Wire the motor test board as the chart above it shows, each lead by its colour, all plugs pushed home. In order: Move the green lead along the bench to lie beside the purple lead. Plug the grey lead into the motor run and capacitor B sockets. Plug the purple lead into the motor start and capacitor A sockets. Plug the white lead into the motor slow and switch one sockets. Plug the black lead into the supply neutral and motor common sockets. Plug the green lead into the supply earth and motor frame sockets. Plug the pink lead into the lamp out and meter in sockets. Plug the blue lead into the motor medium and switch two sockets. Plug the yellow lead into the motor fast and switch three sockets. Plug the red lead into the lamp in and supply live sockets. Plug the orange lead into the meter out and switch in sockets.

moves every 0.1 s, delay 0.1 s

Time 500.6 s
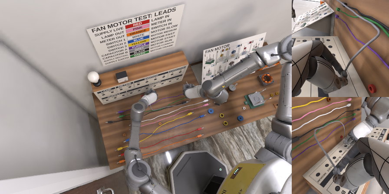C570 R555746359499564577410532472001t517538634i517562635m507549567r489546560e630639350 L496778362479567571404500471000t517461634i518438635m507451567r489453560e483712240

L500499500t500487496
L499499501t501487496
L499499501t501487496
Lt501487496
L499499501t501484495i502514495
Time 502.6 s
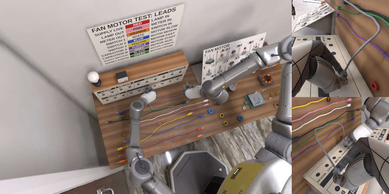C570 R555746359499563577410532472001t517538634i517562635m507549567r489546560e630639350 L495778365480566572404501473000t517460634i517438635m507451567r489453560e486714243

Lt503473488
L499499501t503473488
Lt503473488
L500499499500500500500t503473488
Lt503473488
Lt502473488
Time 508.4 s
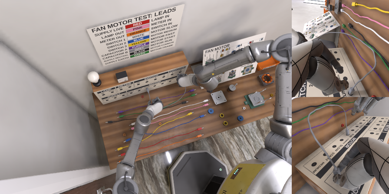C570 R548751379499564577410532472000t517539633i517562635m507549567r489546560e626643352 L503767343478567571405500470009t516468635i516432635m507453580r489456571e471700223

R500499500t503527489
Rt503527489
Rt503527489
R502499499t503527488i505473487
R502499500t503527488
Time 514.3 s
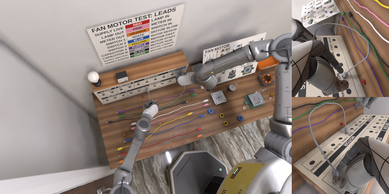C570 R548750379500564577409533473007t516534634i517567635m507548569r489546561e625641351 L493767338463567564413500450009t516468635i516432635m507453580r489456571e468698217

R510495477501509502500m500497505r500499506 L482499488501488501500
R513499478501513502500i500499500m500498505r500499505 L482500489500487500500
R515503480502516503500m500499504r500498505 L482499489500487500500
R515504481503517503500 L482500490500487500500
R515504482502517503500m500500502 L482500492500487501500
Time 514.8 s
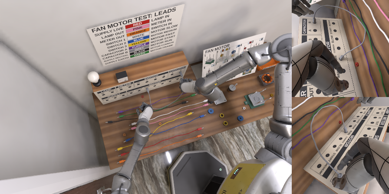C570 R554749368514562577404529494009t516532634i517569635m507546577r489544570e625643352 L482767332449567554428501431009t516468635i516432635m507453580r489456571e466697212

R516504482502517504500m500500502 L482500494500487501500
R516504482503518504500 L482501496500488500500
R515505484503518503500m500501502 L481502499500488500500
R513506488502517503500 L480502501500487500500
R512510494502517503500 L480502502500487501500
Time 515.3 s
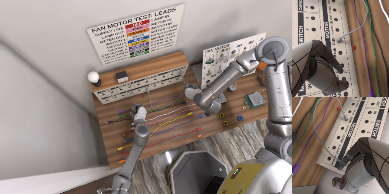C570 R563752359534561571406521527009t516532634i517569635m507546579r489543571e614648353 L471768330438567540446500416009t516468635i516432635m507453580r489456571e466697212

R509513501502518503500 L481502504500487501500e505500514
R507517508502518503500 L481502504500487500500
R505519513503517503500 L481503504500487500500
R505519514503517503500 L480503504500487501500
R505518514502517503500 L481503503500488501500
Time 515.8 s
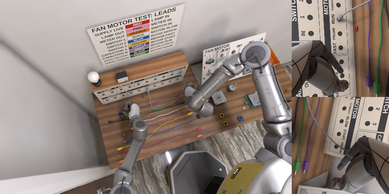C570 R568761362552561559419514557009t516532634i517569635m507547580r489543571e605657355 L459770332430567523469500405009t516468635i516432635m507453580r489456571e468697218

R505518514502517503500 L484505503500488500500
R504518514502517504500 L487507503500487500500
R503519511502517504500 L491510502500487501500
R503519509502517504500 L494512502500488501500e511511520
R502519506503516504500 L497514501500488500500
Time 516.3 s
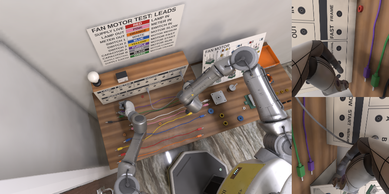C570 R571771369565563541442507581009t516532634i517569635m507547580r489543571e601669357 L451775333426567506492500400009t516468635i516432635m507453580r489456571e472701225

R501519503502516504500 L500514501500488500500
R500517501502515503500 L501513500500490501500
R500515500502513503500 L501510500500493501500
R500510500501510502500 L501507499500495500500
R500506500501506501500 L501504499500497500500
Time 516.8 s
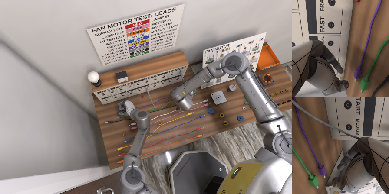C570 R571781370571566525467501594009t516532634i517569635m507547580r489543571e596681358 L450782333426567492510499401009t516468635i516432635m507453580r489456571e477707233

R501502499501503501500
hold
hold
R500499499
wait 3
R500499499
hold
hold
R500502500500499500500 L501501501501498499500
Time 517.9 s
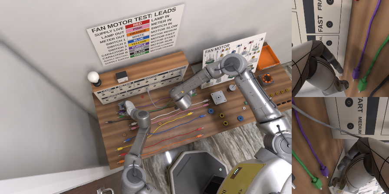C570 R571783370571567522471500596009t516532634i517569635m507547580r489543571e596683358 L450783333426567491512499401009t516468635i516432635m507453580r489456571e478709234

R500505500499498500500 L501503503501497498500
R500507499 L500506502501497497500
R500508499500499500500 L499508500501497497500
R500509498500499500500 L500509499
R501509498 L501508499
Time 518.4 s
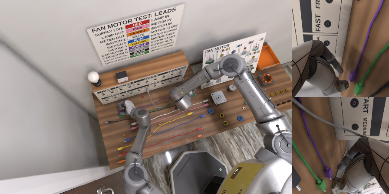C570 R571786371571567523469500595009t516532634i517569635m507547580r489543571e595685357 L450786335430570488517500401009t516468635i516432635m507453580r489456571e480711235

R501508498 L501508499
R500507499 L500507498
R500505499 L500505498
R500504499 L500503499
L501501499
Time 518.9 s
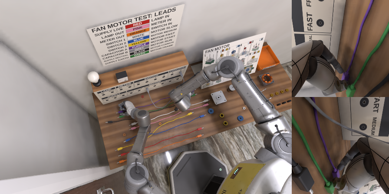C570 R571791371571567523468501595009t516532634i517569635m507547580r489543571e594688357 L450791335430570488517500401009t516468635i516432635m507453580r489456571e481715236

L501500498
hold
hold
hold
Rt500502500i500498500 Lt501496500i501503500
Rt500503500i500496500 Lt501494500i501505500
